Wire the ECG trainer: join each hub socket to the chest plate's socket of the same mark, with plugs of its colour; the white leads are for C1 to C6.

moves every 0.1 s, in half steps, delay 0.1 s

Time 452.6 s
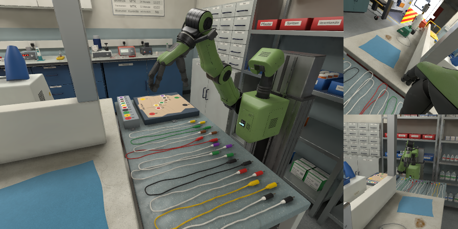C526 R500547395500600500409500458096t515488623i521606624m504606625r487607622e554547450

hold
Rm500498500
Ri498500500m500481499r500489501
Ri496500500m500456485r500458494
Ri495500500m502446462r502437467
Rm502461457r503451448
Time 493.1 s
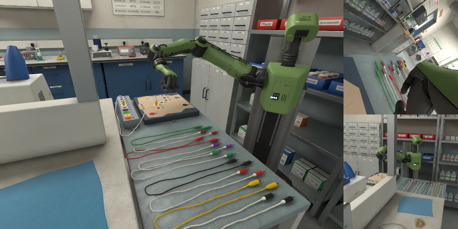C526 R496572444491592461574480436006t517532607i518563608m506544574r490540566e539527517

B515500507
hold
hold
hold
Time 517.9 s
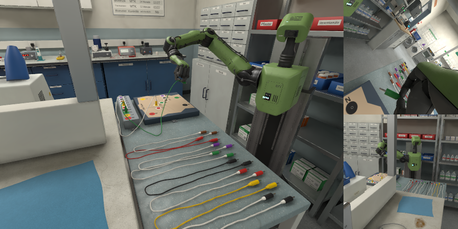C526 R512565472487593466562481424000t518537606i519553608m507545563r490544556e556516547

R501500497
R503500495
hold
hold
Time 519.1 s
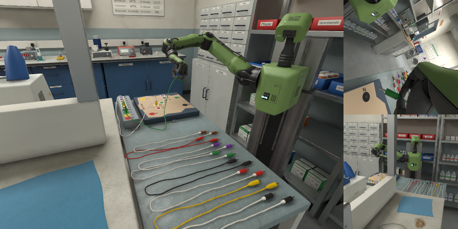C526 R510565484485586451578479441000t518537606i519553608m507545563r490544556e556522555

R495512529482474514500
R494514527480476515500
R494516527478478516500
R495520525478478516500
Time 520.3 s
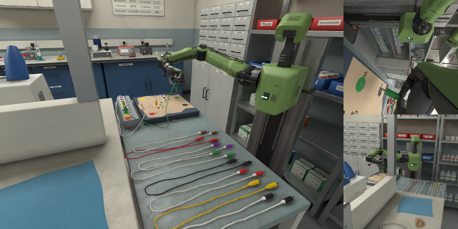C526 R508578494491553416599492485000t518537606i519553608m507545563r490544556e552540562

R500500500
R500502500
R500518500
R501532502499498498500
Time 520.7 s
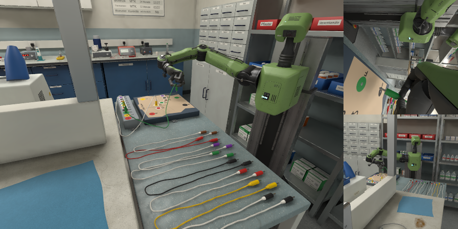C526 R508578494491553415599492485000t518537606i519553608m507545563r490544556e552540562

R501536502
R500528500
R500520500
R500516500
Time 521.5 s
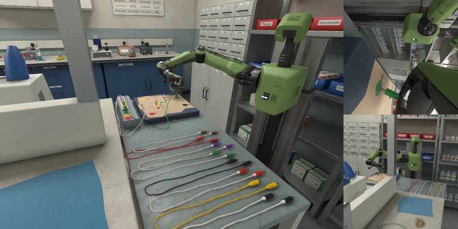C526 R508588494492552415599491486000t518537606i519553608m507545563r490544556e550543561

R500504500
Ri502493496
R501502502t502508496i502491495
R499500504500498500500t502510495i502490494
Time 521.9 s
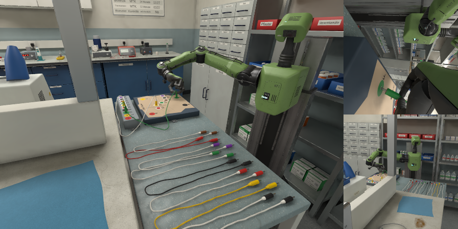C526 R508589494492553415599491486000t517537606i520553608m507545563r490544556e550543561

R501500508500496500500t502511494i501489493
R500500513500496500500t502513493i503488492
R501500515500494500500t503514492i503487491
R502500518500494500500
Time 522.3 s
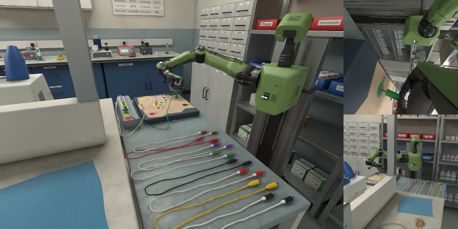C526 R508588495494553415599492488000t516537606i519552608m507545563r490544556e550543561

R502502518500494500500
R502504518499494498500e497502497
R500506513500496500500
hold
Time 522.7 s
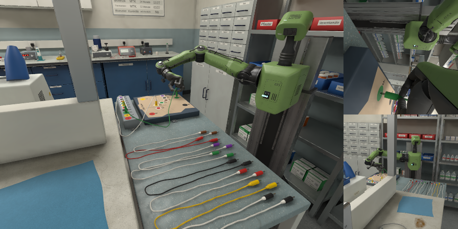C526 R509588499498552415599491493000t516537606i519552608m507545563r490544556e549542560

R498500501
hold
hold
hold
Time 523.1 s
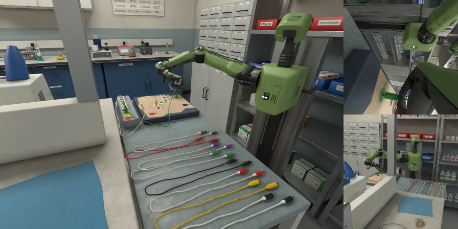C526 R509589499499552415599491493000t516537606i519553608m507545563r490544556e549543560

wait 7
R501504502
R500508500
R498512501
R496516501
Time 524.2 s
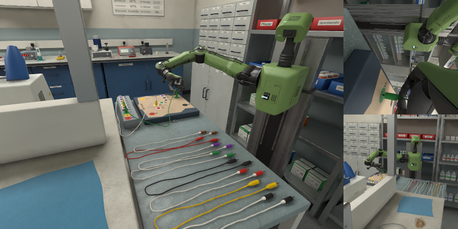C526 R509589499499552415599491493000t516537606i519553608m507545563r490544556e549543560

R496518501502502499500
R494520500
hold
R496512501
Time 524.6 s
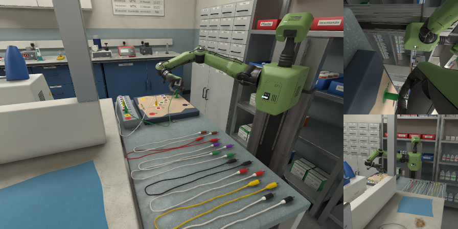C526 R509590499499553415599492493000t516537606i519553608m507545563r490544556e548543560

hold
hold
R498506501t504513493i503488492m500500501r500499501
R499500503497498499500t503506496i501496496m500500502r500498504
Rt502498500i499505499m500499506r500498507
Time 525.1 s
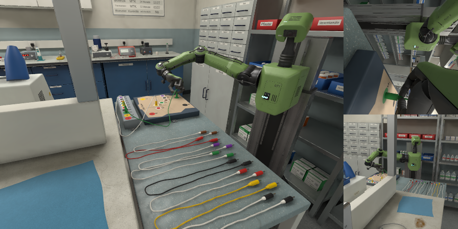C526 R509590499499553415599491493000t516537606i519553608m507544563r490543556e548543560

R499496504500498500500t502495501i499509500m500499510r500500507
R501482516501498496500t502494501i499509500r500499506
R500468527504498492500i499505501r500499504
R497462524512504486500t500499500
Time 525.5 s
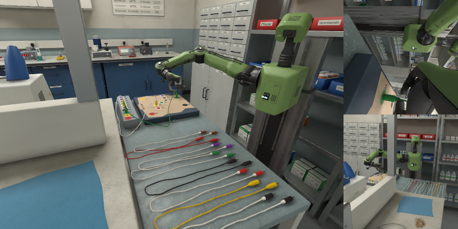C526 R509588502501553415599489494005t518532607i518562607m507543573r490541565e549543560

R499460509524510482500i500499500
R498462494527516481500
R498462486530518482500
R498468480529520484500
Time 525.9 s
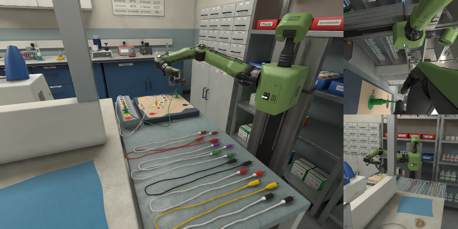C526 R508580503502566425596479483006t518532607i518562608m507543574r490540566e549539559

R496472474529522486500
R494478470528522489500
R496480468526524489500
R495484464526526489500
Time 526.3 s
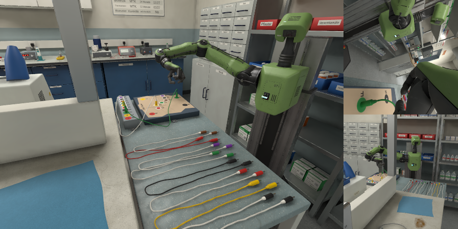C526 R507575499498580441590475464006t518532607i518562608m507543574r490540566e550532556

R495488464524528490500
R495490464522528491500
R495492464522530491500
R496494461522530491500
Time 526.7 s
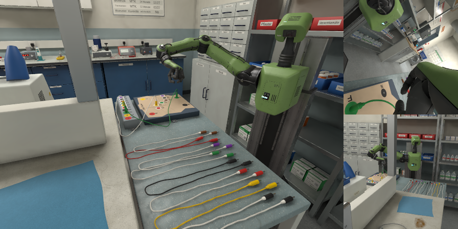C526 R506573492494590457578477442006t518532607i518562608m507543574r490540566e551526552

R496496463518528492500
R497498478511518494500
R498500492504508499500
hold
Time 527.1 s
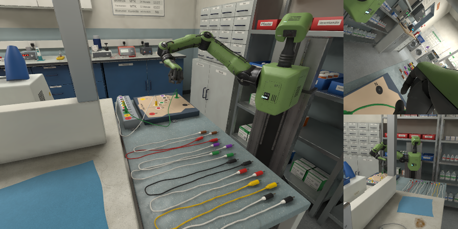C526 R505573486493595469566481428006t518532607i518562608m507543574r490540566e552521548

R500500500
hold
B500500508
B500500523
R501500497 B500500541
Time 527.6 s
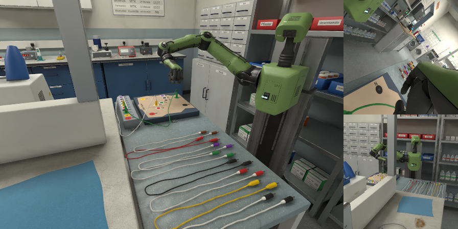C526 R505573486493595468567481428006t518532607i518562608m507543574r490540566e552521547

B500500555
B500500565
R501500497 B500500570
B500500572
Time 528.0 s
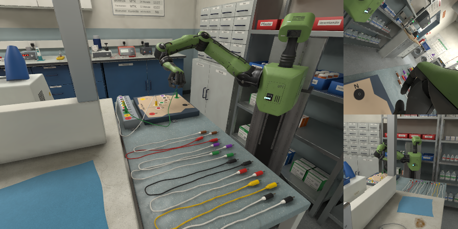C526 R507573463497595468577481438006t518532607i518562608m507543574r490540566e545521532

B500500569
B500500562
B500500551
B500500537
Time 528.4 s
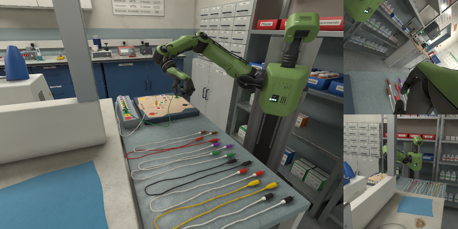C526 R515573434504595468587481455006t518532607i518562608m507543574r490540566e538520509

R499500503 B500500520
hold
R497498503
R499498503
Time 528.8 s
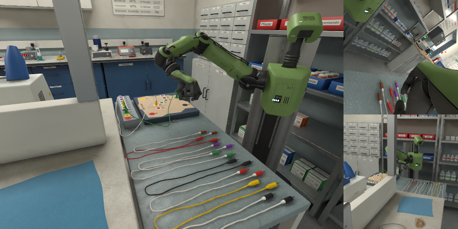C526 R520573424506595468590481462006t518532607i518562608m507543574r490540566e537521500

hold
hold
R505508490508512498500
R510518480517524494500
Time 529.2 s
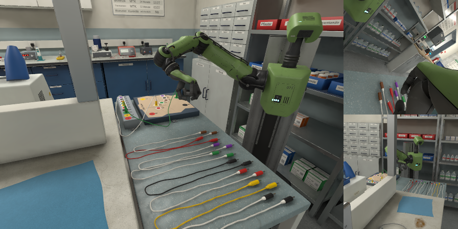C526 R519573425506595468590481461006t518532607i518562608m507543574r490540566e537521501

R513522475521528493500
R511522475519528494500
R511522475518530492500
R512524477518530492500
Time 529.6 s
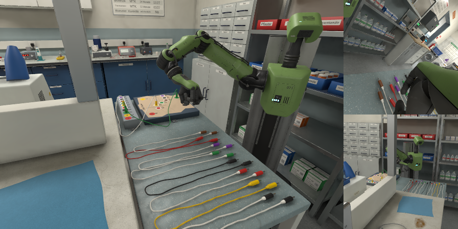C526 R521577421506598480581483443006t518532607i518562608m507543574r490540566e538519498

R510526478516528493500
R510526478516528493500
R510526478516530493500
R510528478516530493500
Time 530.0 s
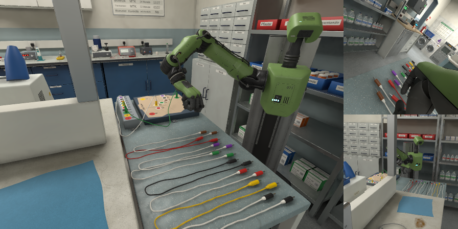C526 R523583417509599491566488426006t518532607i518562608m507543574r490540566e538518494

R508530480516530491500
R509530482516530491500
R508532485514530491500
R506534485514528491500
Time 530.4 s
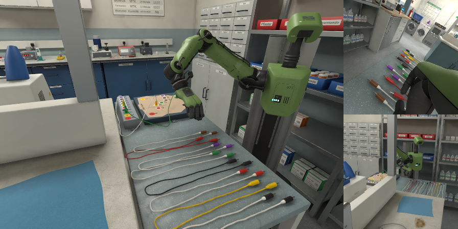C526 R525589413514599501547494412006t518532607i518562608m507543574r490540566e539517490

R505538490510524492500
R504538492507518496500
R501526497
hold
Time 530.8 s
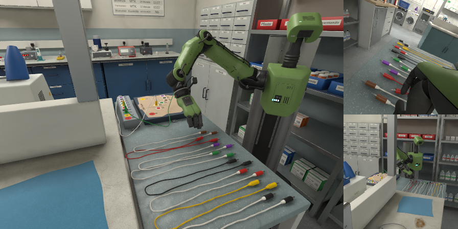C526 R527597411520598506531499405006t518532607i518562608m507543574r490540566e538518487

R500500500500500500500
hold
R502502499
R509514503501502496500
R517526507501506491500
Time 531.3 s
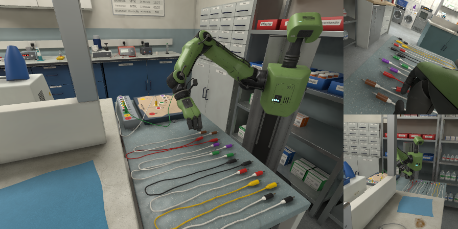C526 R527598411520598506529500404006t518532607i518562608m507543574r490540566e538519486

R517534507501508491500
R513532506501506496500
R508526504501504497500
R504520501
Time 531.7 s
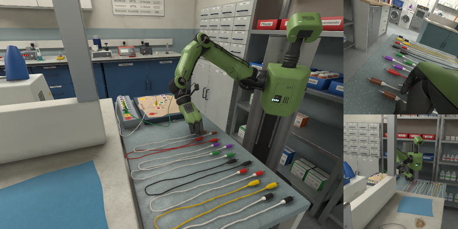C526 R530604412526596506525499403006t518532607i518562608m507543574r490540566e536522488

R502512499
hold
hold
R500502500500500500500
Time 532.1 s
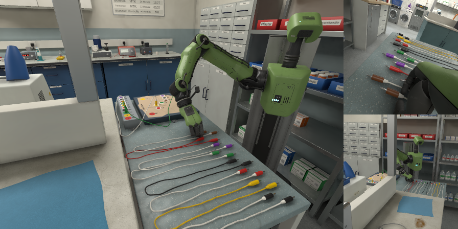C526 R531606412526596506524500403005t518532606i518562608m507543574r490540566e535523488

Rt500504500i501495500
hold
Ri500495500
Rt499502500i500495500
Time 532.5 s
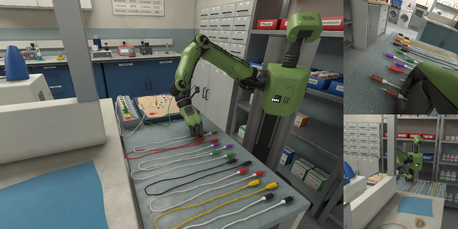C526 R530607412526596506524500403001t518535606i519558608m507543574r490540566e535523488

Rt499502500i500495500
Ri501495500
Rt500501499i501497499
Rt501507496i502492495m500500498r500500497
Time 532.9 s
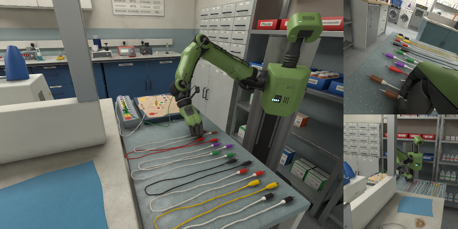C526 R530606412526596506524500403000t518536606i519554608m507543574r490540566e535523488

Rt501513493i502488492m500500497
Rt501512494m500500497r500500497
Rt501513493i501489493m500500497r500500497
Rt502513493i502488493m500500497
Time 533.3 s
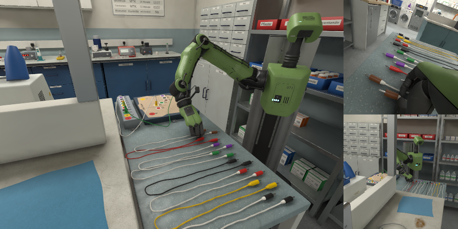C526 R530607412526596506524500403000t517537606i520552607m507543570r490541563e535523488

R497490499m500500497r500500497
R494472500499498498500m500500497r500500497
R479452500496496499500t502512494i502489494m500500497
R463436502489494504500t501508496i501493496m500500497r500501497
